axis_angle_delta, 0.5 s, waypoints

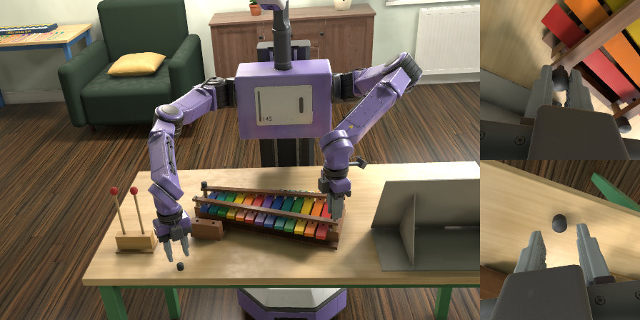R 661 -298 60, -1 0 -100, 51 -86 -1, 37. L 546 149 119, 0 0 -100, -93 -36 0, 19. Base. Camera 1673 51 913, -87 -13 -48, -10 99 -8

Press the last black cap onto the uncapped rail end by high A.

right position: 0.0 0.0 0.0
left position: 0.0 0.1 -1.2; gripper: 0.0
base: 0.0 0.0 0.0
